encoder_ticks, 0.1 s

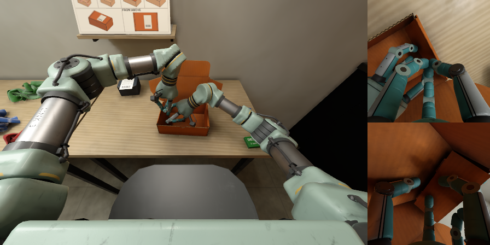R joints 60 19 -61 86 -118 78 123, 534 70 32, 1 71 -71, 1 71 71, 38, tips 0 -26 146, 24 14 147, -24 14 147. L joints 94 15 -93 84 -136 127 112, 536 94 104, 1 24 -97, 2 97 24, 0, tips 0 7 147, 6 -4 148, -7 -4 147. Torso joints 268. Base. Head 0 50. Camera 102 0 519, 64 0 -77, 0 -100 0
2730,2263,1353,3029,706,2936,3445,38,0,-26,146,24,14,147,-24,14,147,3122,2222,992,3000,496,3493,3318,0,0,7,147,6,-4,148,-7,-4,147,268,0,0,2048,2047,2617

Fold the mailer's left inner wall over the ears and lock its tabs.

2725,2264,1349,3022,706,2935,3439,52,0,-46,150,25,14,147,-23,15,147,3125,2240,989,3015,498,3488,3303,0,0,3,145,-1,0,144,-1,0,145,268,0,0,2048,2047,2617
